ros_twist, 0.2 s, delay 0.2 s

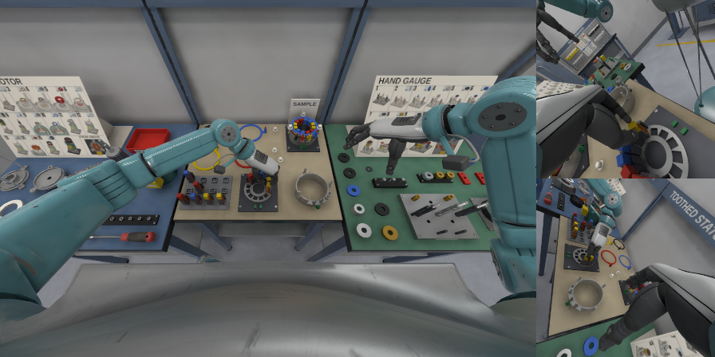R 388 -254 252, 0 0 -100, 71 71 0, 96, tips 15 -12 123, 21 106 124, 4 106 125. L 410 1 87, -3 -6 -100, 19 98 -6, 8, tips 15 -30 124, 16 -61 126, 7 -44 63. Base. Camera 110 -1 613, 51 0 -86, 0 -100 0

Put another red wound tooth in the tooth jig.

right_twist: {linear: {x: 0.000, y: 0.000, z: 0.000}, angular: {x: 0.00, y: 0.00, z: 0.00}}
right_gripper: {position: 0.096}
right_thumb: {thumb_x: 0.000, thumb_y: 0.000, thumb_z: 0.000}
right_index: {index_x: 0.000, index_y: 0.000, index_z: 0.000}
right_middle: {middle_x: 0.000, middle_y: 0.000, middle_z: 0.000}
left_twist: {linear: {x: 0.002, y: 0.197, z: -0.007}, angular: {x: 0.06, y: -0.01, z: 1.39}}
left_gripper: {position: 0.020}
left_thumb: {thumb_x: 0.000, thumb_y: 0.000, thumb_z: 0.000}
left_index: {index_x: 0.000, index_y: 0.000, index_z: 0.000}
left_middle: {middle_x: 0.000, middle_y: -0.003, middle_z: 0.007}
cmd_vel: {linear: {x: 0.000, y: 0.000}, angular: {z: 0.00}}
